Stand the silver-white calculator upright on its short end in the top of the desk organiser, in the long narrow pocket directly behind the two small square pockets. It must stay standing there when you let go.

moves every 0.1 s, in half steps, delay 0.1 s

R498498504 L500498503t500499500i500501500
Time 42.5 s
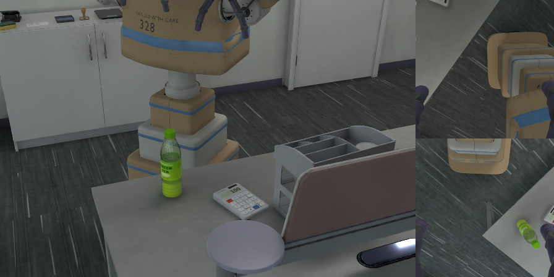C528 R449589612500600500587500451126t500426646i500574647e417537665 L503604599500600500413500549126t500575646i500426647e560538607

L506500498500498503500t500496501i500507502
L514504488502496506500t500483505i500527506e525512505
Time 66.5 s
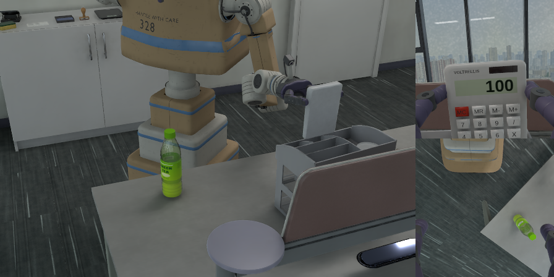C528 R445583612505600497586494449126t500426646i500574647e412537663 L559622522543480412410502456082t500552646i500453646e545666627

L497538505492500497500
L498542507493498498500
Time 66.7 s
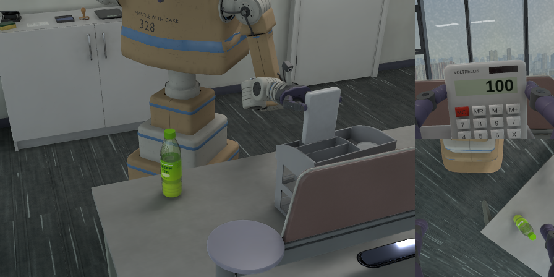C528 R445583612505600497586494449126t500426646i500574647e412537663 L559626522542477412410502456082t500552646i500453646e545666629

L497544505496498498500
L497540505
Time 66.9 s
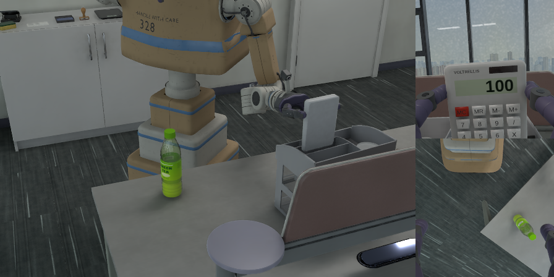C528 R445583612505600497586494449126t500426646i500574647e412537663 L559631523543475413411501455082t500552646i500453646e545666632

L498532504499500498500
L500522503
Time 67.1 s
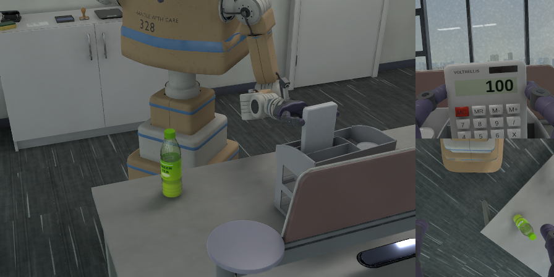C528 R445583612505600497586494449126t500426646i500574647e412537663 L558636523543474413411502455082t500552646i500453646e545667634

L500512503
hold
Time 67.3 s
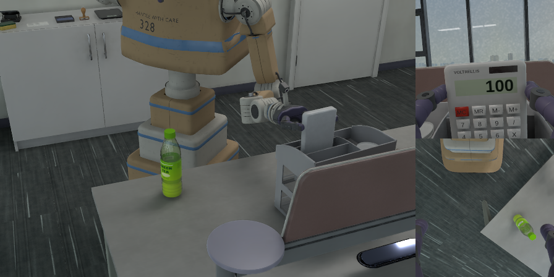C528 R445583612505600497586494449126t500426646i500574647e412537663 L558639523543474414411502455082t500552646i500453646e544667635

hold
hold
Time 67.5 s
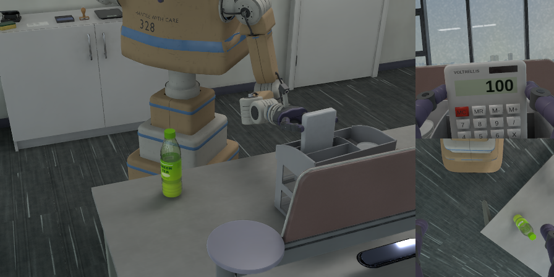C528 R445583612505600497586494449126t500426646i500574647e412537663 L558639523543474413411502455082t500552646i500453646e544667635

L500498503501500502500
L500500503
L500502503501500502500
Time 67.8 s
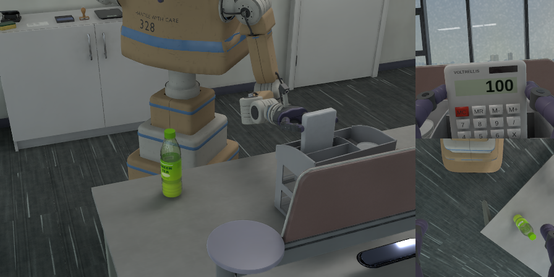C528 R445583612505600497586494449126t500426646i500574647e412537663 L558639523543475413411502455082t500552646i500453646e544667635

L500506503
L500506503
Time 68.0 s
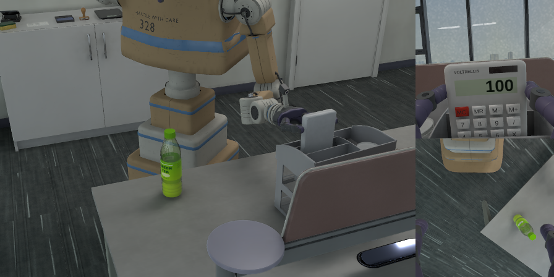C528 R445583612505600497586494449126t500426646i500574647e412537663 L559640523543475413411502455082t500552646i500453646e544667636

L500504503
L498504501
